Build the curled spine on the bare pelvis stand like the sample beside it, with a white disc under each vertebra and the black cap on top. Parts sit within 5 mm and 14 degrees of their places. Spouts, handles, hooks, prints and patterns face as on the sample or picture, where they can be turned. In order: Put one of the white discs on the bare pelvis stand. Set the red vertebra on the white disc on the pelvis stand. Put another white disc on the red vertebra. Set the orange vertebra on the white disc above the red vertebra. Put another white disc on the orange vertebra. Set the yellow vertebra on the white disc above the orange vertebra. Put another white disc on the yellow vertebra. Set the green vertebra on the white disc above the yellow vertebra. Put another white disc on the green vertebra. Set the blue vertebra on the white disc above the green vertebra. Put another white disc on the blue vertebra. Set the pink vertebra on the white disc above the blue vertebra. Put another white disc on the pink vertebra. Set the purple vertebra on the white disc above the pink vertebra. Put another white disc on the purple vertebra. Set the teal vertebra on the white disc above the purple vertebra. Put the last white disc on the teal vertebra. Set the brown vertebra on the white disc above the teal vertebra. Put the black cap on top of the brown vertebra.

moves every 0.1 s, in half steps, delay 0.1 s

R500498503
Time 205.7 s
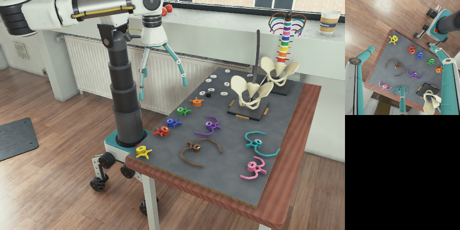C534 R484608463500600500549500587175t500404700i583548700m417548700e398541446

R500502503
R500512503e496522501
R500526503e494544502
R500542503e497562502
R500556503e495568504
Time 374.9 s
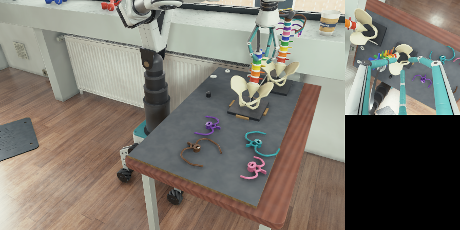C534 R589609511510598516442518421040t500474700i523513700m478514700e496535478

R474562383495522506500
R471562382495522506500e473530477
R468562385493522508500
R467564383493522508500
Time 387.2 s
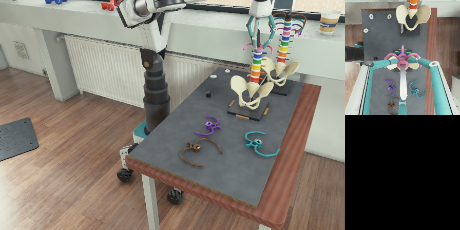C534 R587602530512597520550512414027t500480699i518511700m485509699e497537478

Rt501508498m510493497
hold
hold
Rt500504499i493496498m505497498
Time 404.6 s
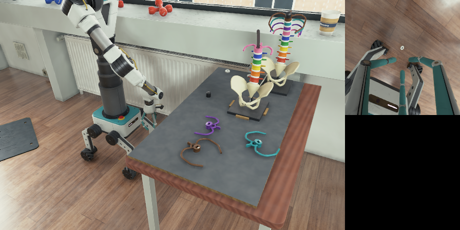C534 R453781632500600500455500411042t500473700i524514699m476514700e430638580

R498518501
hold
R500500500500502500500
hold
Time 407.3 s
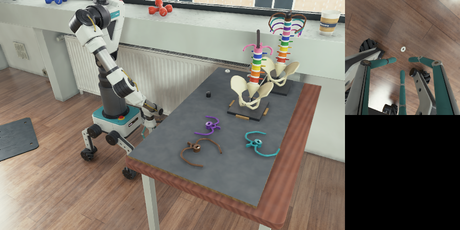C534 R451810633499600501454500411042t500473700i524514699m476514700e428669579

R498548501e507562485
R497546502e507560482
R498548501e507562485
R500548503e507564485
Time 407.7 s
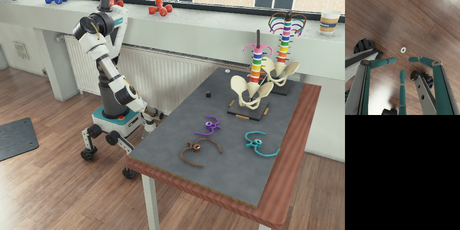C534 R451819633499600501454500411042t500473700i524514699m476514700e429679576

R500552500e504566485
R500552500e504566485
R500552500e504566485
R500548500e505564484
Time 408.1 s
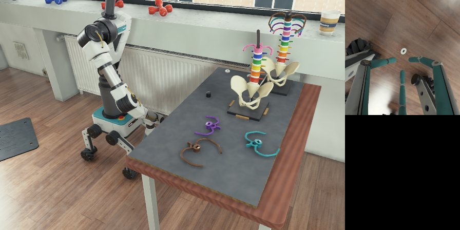C534 R451828633499600501454500411042t500473700i524514699m476514700e430690573

R500546500e505564484
R500548500e504564485
R504550499e502566486
R503548500e501566484
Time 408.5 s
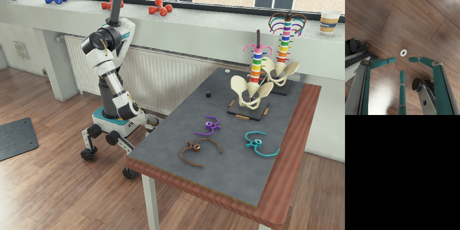C534 R451836633499600501454500411042t500473700i524514699m476514700e431701571

R503548498e501566484
R505542496e499564481
R506536495e499562478
R508526497499500498500e494550482
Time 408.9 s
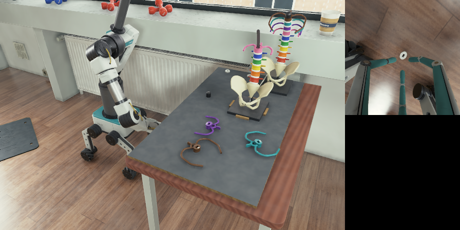C534 R452845633499600501454500411042t500473700i524514699m476514700e431712568

R508512497e495532489
R508502497498500497500e493512498
Re496502501
hold
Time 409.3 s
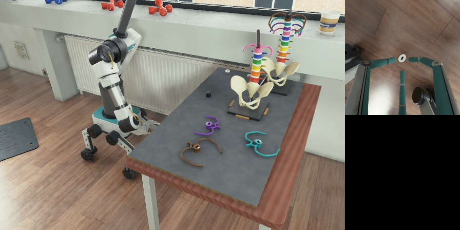C534 R454847632500600500454500411042t500473700i524514699m476514700e430718565

hold
R498506501500502500500
R502514499500504500500
R503526498498506501500
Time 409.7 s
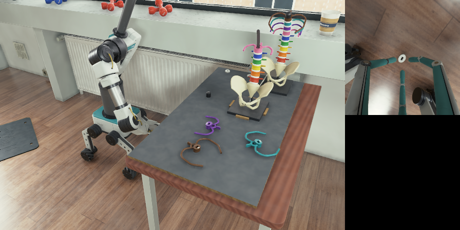C534 R454847632501600500453500412042t500473700i524514699m476514700e430718565

R505536496500506503500
R504538499
R503536500500502500500
R500530500
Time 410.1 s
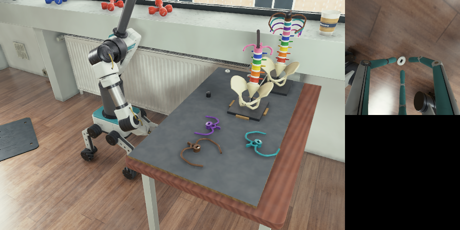C534 R454853631499600500451499413042t500473700i524514699m476514700e430720569

R497524500
R498518501
R500510500
R500506500
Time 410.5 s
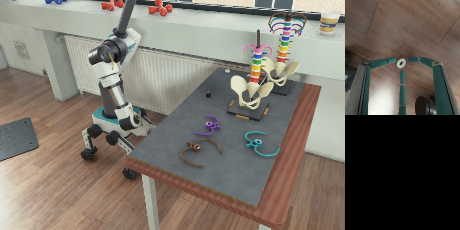C534 R454857631500600500451499413042t500473700i524514699m476514700e430721573

hold
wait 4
R500500500
hold
R498502501
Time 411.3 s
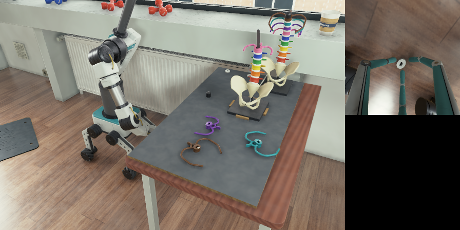C534 R454858631500600500451500413042t500473700i524514699m476514700e429721574

R498502501
R498502501
R500502500
hold
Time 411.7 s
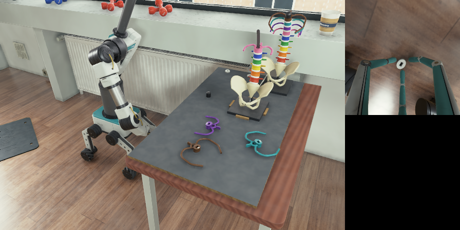C534 R454859631500600500451500413042t500473700i524514699m476514700e429721574

R500502500
hold
R498502501
R498502501
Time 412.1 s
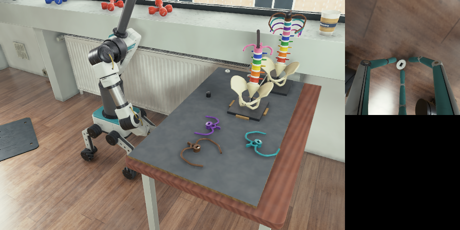C534 R454859631500600500451500413042t500473700i524514699m476514700e429721574

R498502501
R500502500
R500502500
R500502500
R500498500
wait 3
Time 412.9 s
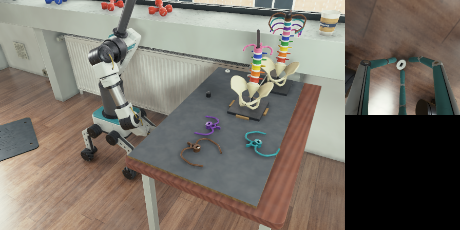C534 R454860631500600500451500413042t500473699i524514699m476514699e429722575

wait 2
R497498502500502500500
R492498503
hold
R495498504500502500500
hold
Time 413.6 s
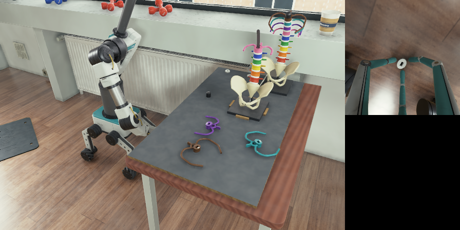C534 R453860632500600500450500413042t500473699i524514699m476514699e429722575

hold
hold
Rt500503500i498499500m502499500
R500500500t500505500i496498500m504498500
Rt500505500i496498500m504498500
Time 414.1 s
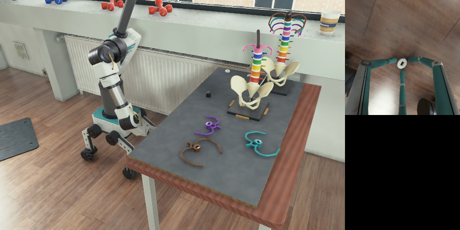C534 R453860632500600500449500414039t500475699i523513699m477513699e429722575

Rt500505500i496498500m504497500
Rt500505500i496498500m504497500
Rt500505500i496498500m504497500
Rt500501500i496497500m504498500
R499500498t500503499i496497499m504498499
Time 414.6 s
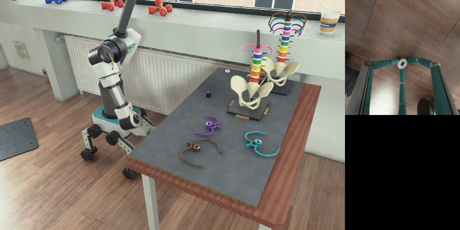C534 R453860632500600500449500414028t500480700i518511700m482510700e429722575

hold
Ri497498499
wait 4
R500494500
R500486500
R500476500
R499466498
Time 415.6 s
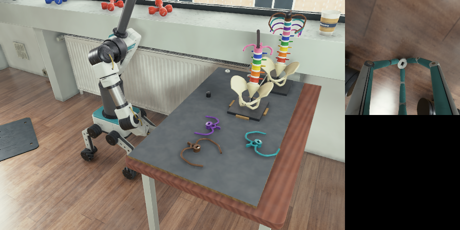C534 R453859632500600500449500414027t500481699i518510700m483510700e429722574

R500458500
R499458498
R501468502
R497484500500500500500
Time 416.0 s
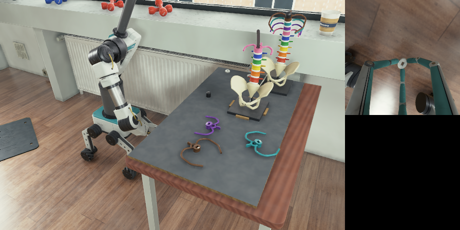C534 R454853632500600500449500414027t500481699i518510700m483510700e429720570

hold
hold
hold
R503496500
R504488499499500498500i496499499m503497499e497490502
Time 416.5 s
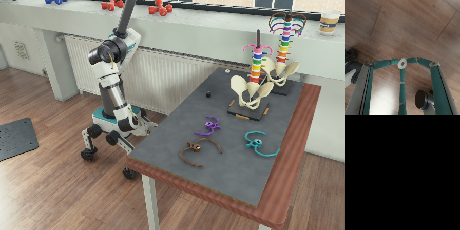C534 R453851632500600500449500414027t500481699i518510700m483510700e428720568

R508476497e491480504
R506464495e485464506
R505454496499500498500e483452510
R505444496e483444510
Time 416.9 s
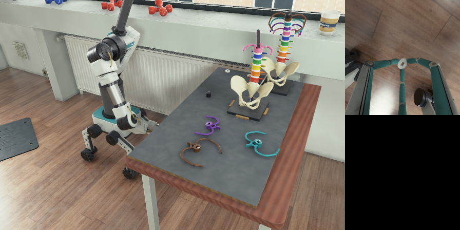C534 R455847631501600500449500414027t500481699i517511700m482510700e427717568

R504434499e483438507
R502432499i497497499e484438505
R502436499e486438508
R500442500e485440511
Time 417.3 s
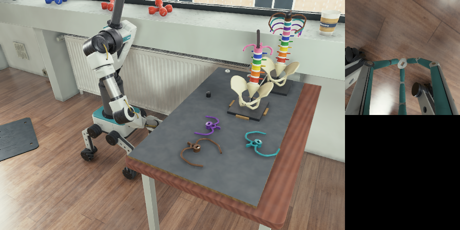C534 R456836631501600499449500414027t500481699i518511700m482510700e425707569

R500448500e486442515
R498448501e486442515
R498448501e487442517
R500444503e488440514
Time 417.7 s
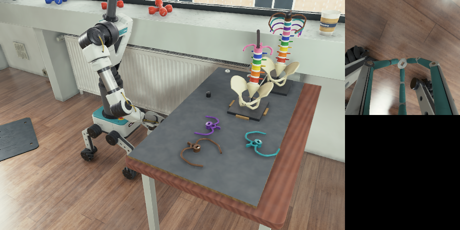C534 R456827630501600499449500414027t500481699i518511700m482510700e422697572

R498448501e487442517
R498444501e488440514
R498448501e487440517
R498444501e488440514
